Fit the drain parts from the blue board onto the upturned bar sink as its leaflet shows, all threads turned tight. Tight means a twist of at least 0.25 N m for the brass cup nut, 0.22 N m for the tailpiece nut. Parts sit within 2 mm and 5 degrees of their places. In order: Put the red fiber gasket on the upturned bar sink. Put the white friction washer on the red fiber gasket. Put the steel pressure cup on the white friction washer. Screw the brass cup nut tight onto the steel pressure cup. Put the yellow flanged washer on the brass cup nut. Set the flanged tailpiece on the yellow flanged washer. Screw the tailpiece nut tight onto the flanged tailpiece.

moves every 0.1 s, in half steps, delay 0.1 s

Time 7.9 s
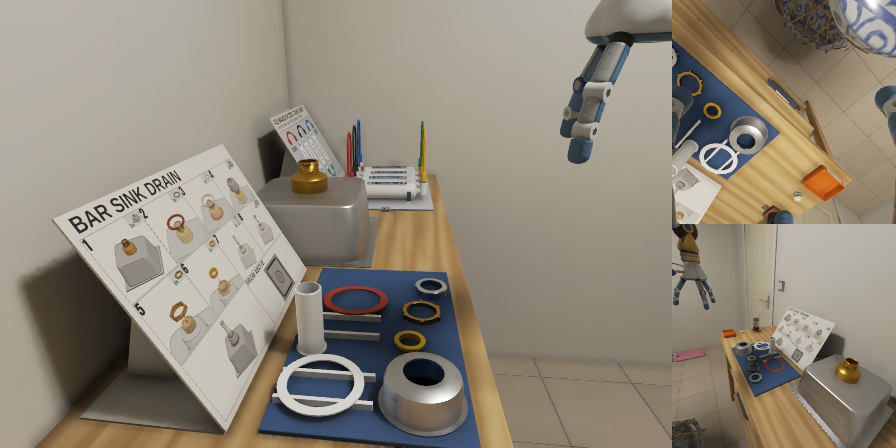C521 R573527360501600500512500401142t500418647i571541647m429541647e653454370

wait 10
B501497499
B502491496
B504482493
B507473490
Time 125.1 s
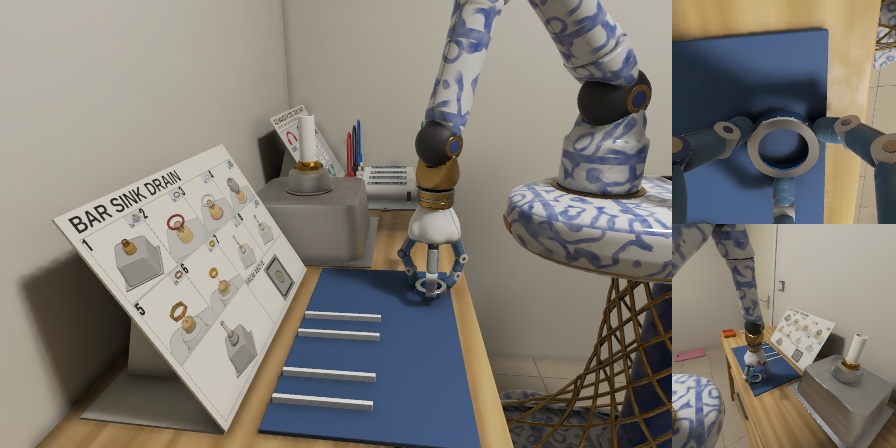C521 R542601423500600500574500433052t500466646i529517647m471517647e571464437

R500496500m509494497
R498476500i492496498m508494497
R495454505
R487436519e539464523
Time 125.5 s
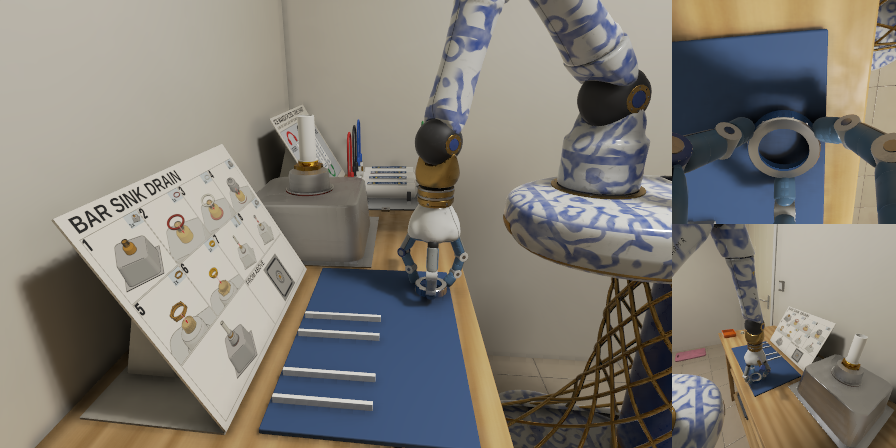C521 R541599423500600500574500433051t500466646i529516646m472517646e572462438

R476424531
R462412546
R453406558
R448404565
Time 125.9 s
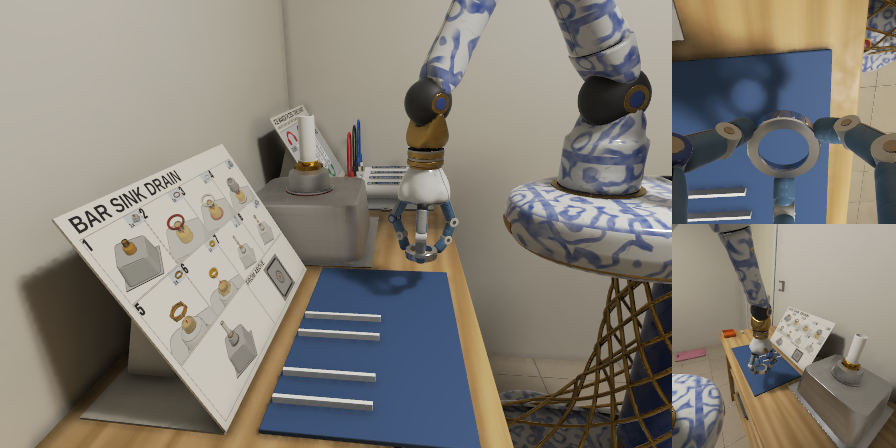C521 R536583429499600500574500433051t500466646i529517646m471517646e582454445

R444406568
R441408573
R440410575
R438414578
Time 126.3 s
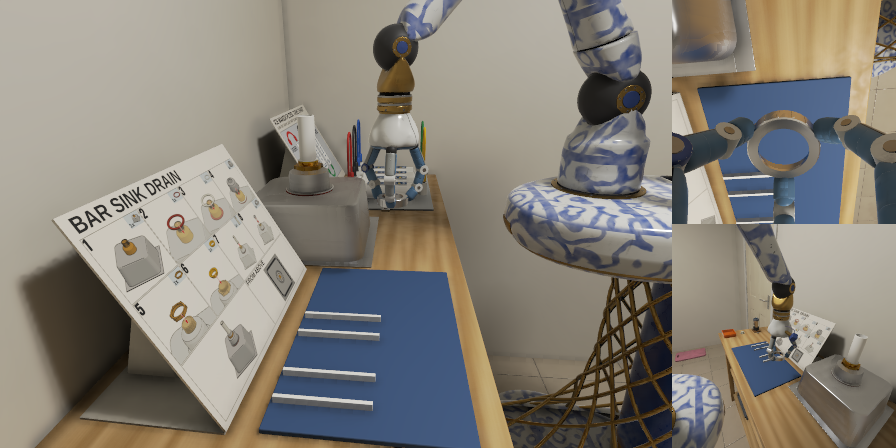C521 R525562444500600500574500433051t500466646i529517646m471517646e588450453

R436416580
R434420580
R435424582
R431426585
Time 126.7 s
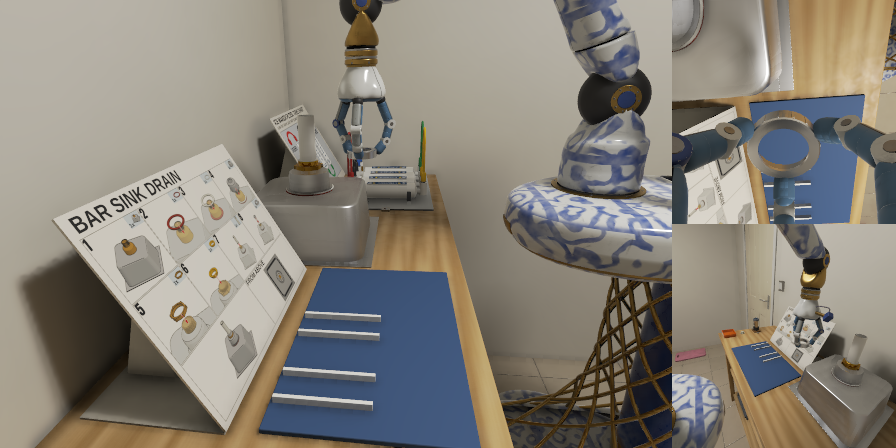C521 R512544461500600499574500432051t500466646i529517646m471517646e587451459

R430432587
R430442587
R433454585
R440470577
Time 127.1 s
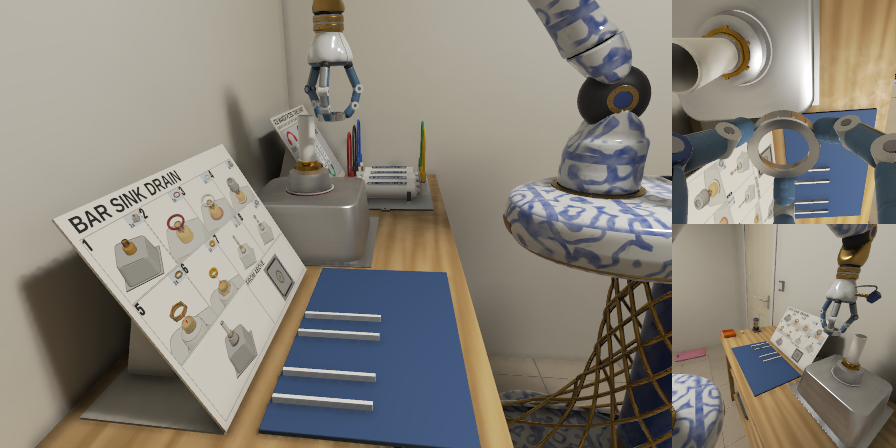C521 R497528479500600499574499432051t500466646i529517646m471517646e576458466

R448486565
R459502551
R472512534
R485510517
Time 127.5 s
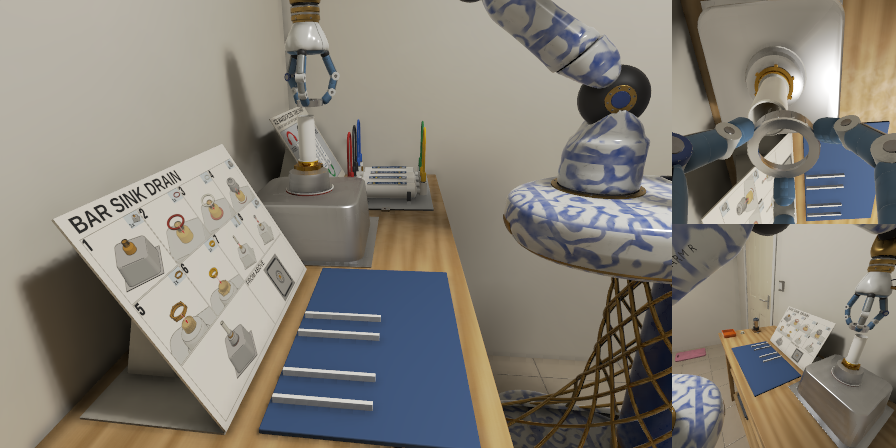C521 R486524493501600499574499432051t500466646i529517646m471517646e564472473

hold
Ri493495498m508494498
hold
R498502500
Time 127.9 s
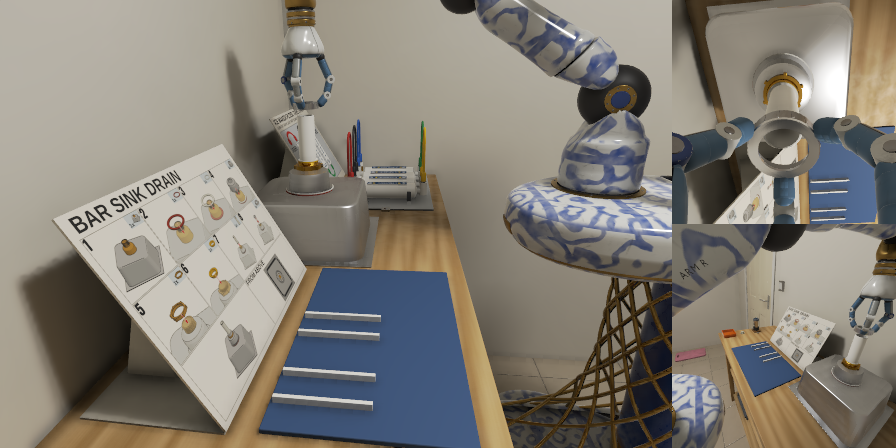C521 R485525496500600500574500432051t500466646i529517646m471517646e562475474

R498510500
R500518498
R500522498
R500520500
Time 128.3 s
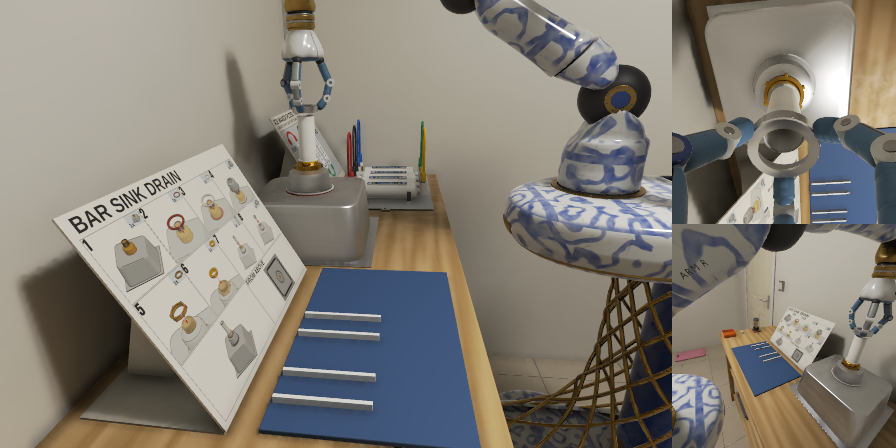C521 R484528495500600500574500432051t500466646i529516646m471517647e562475474

R500518500
R500514500
R500512500
R500512500
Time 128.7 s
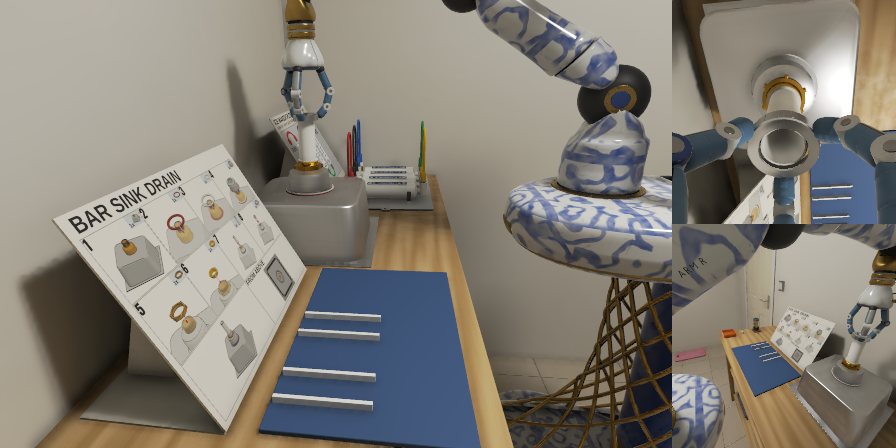C521 R484532495500600500574500432051t500466646i529516646m471517647e562475474

R500522500
R500530500e501498494
R500540502
R502550502
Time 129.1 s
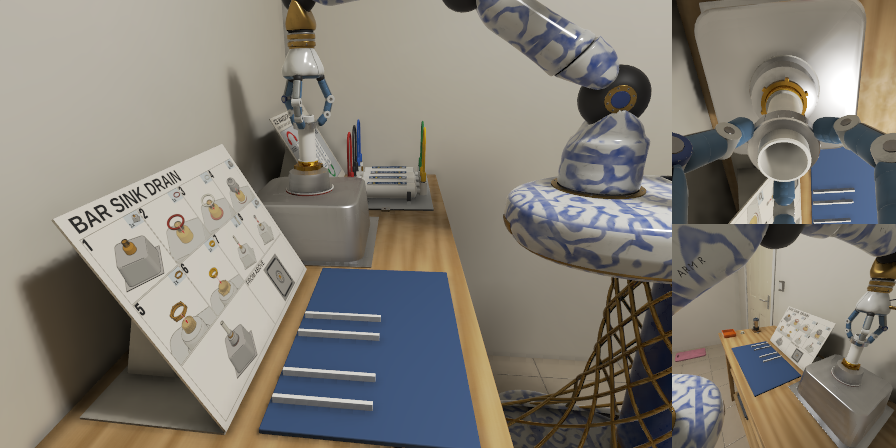C521 R484537495500600500574500432051t500466646i529516646m471517647e562474474

R502554500
R500552500
R500544500
R500534500
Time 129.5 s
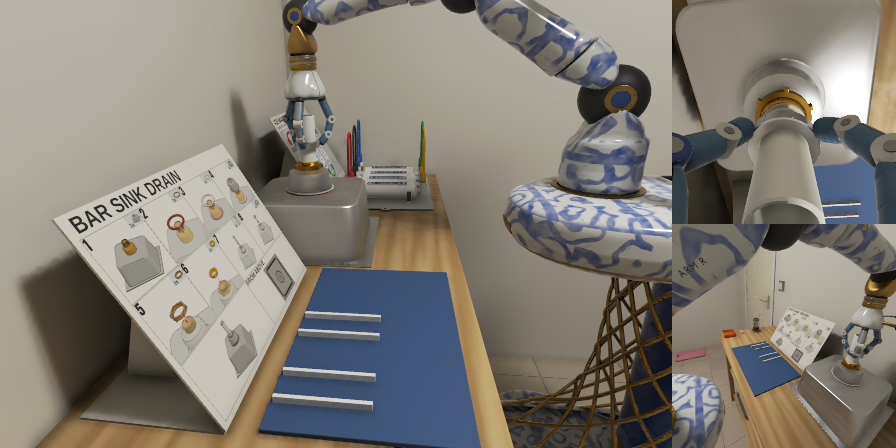C521 R484548496500600500574500432051t500466646i529516646m471517647e561475474

R500524500
R500516500
R500510502
R500506502
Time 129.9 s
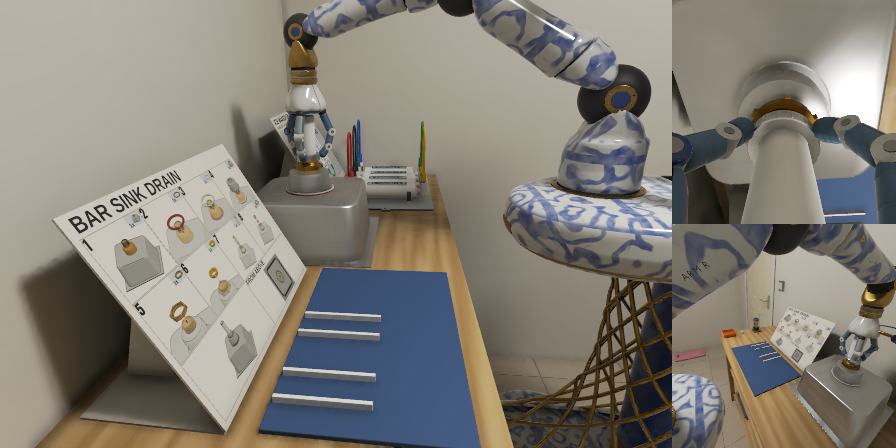C521 R484554496500600500574500432051t500466646i529516646m471517647e561476474

R500502500m507493497
hold
hold
R500502500500550500500t500509498i491494497m510492497
R502502500500598500500i490494497
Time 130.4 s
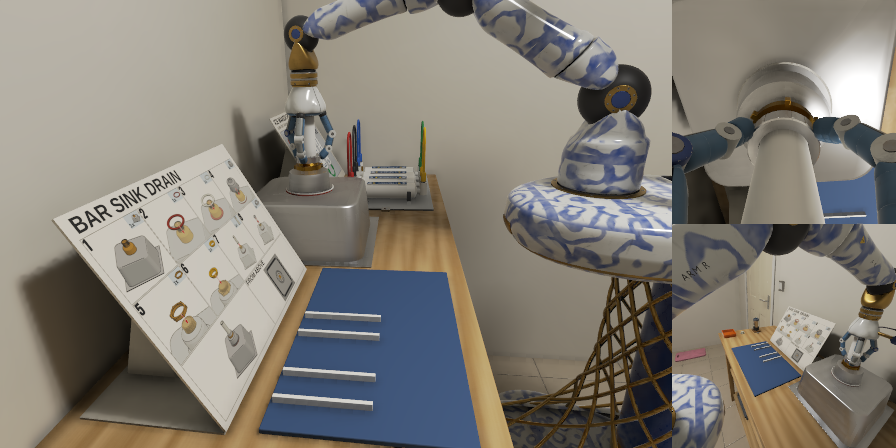C521 R484555496500600500574500432051t500466646i529516646m471516647e561476474

R500500500500616500500t500509497m510492496
R500502500500616500500
R500502500498616500500t500510497m511492496
R500500500498618498500e489508476
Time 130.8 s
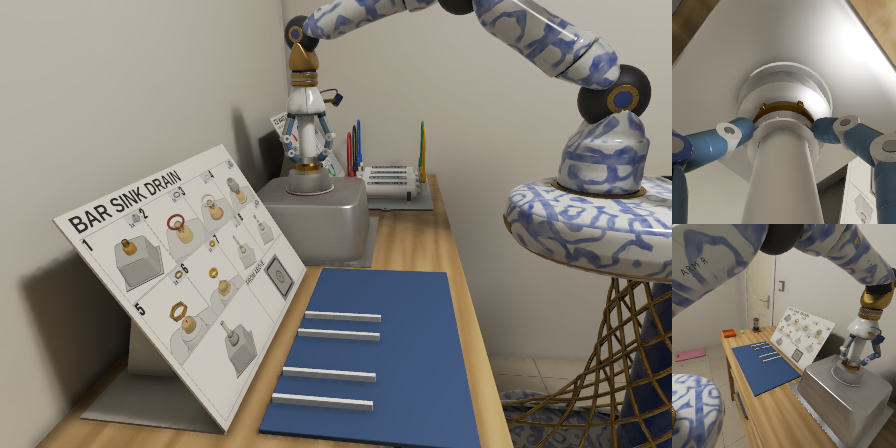C521 R484555496500600501503501400051t500466646i528516646m471516646e560476470

R500500500498618498500
R500500500500618500500
R500500502500618500500
R500500502498616500500
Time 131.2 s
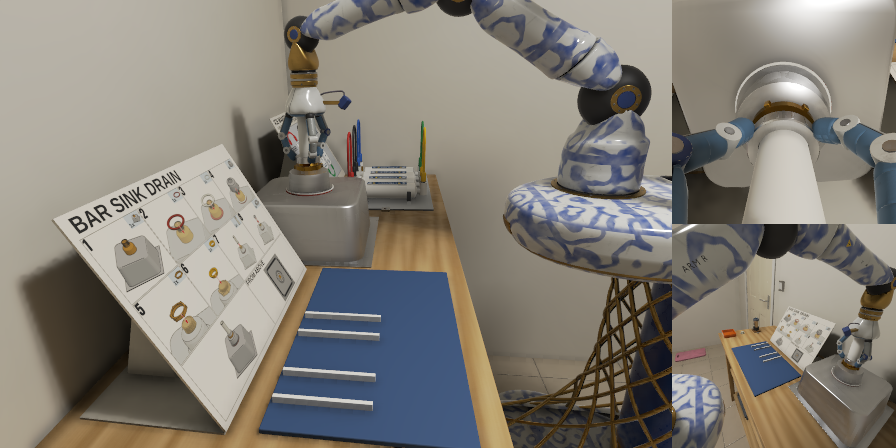C521 R484555496500600500424500435051t500466646i529516646m471516646e558477465

R500502502498618500500
R502502500500618500500
R500500500500618498500
R500500502498618500500
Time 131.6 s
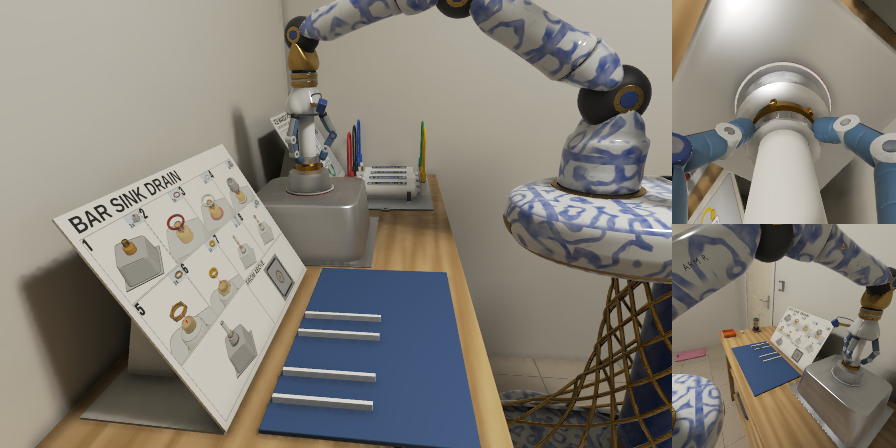C521 R484555496500600500402500517051t500467646i529516646m471517646e557478462

R502502500498616500500e491510477
R502500500500616500500
R500500500500618500500
R502502500500618500500
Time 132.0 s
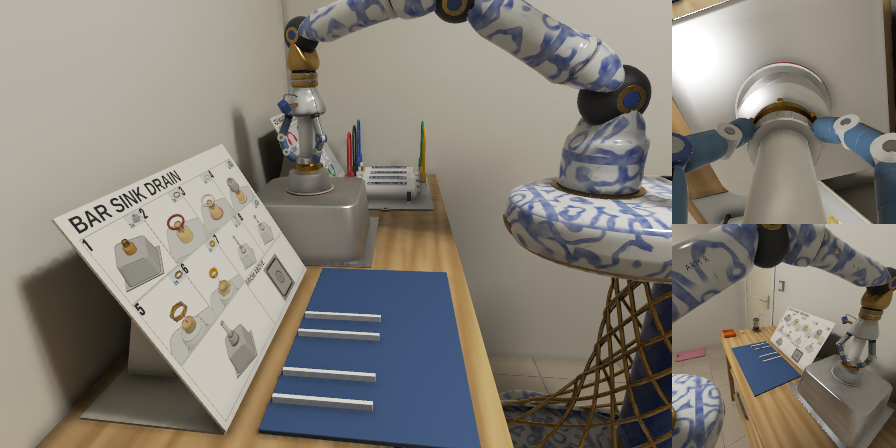C521 R484555496500600500451500587051t500467646i529516646m472517646e555480458

R502502500500618500500
R502500500500616500500
R502500500500616500500
R502502500500618500500
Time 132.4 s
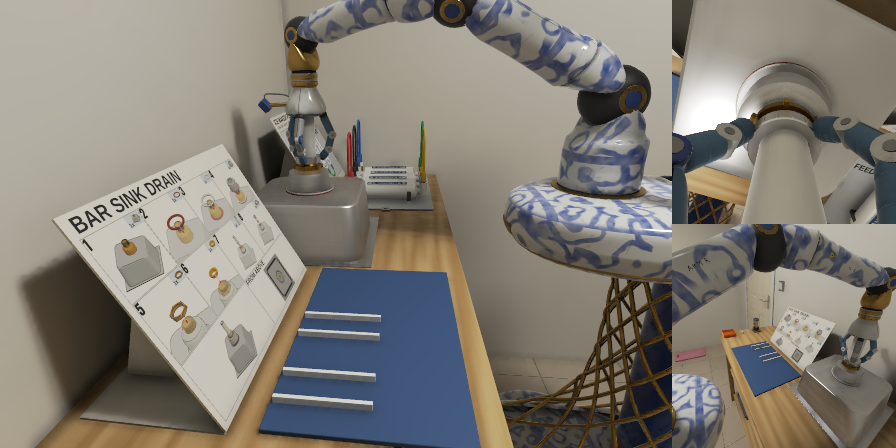C521 R484555496500600500537500593051t500467646i530516646m472516646e554482454

R500500500500618500500e492516481
R500500500500616500500
R500502500500616500500
R500500500500610500500t500507499i492497498m507494498
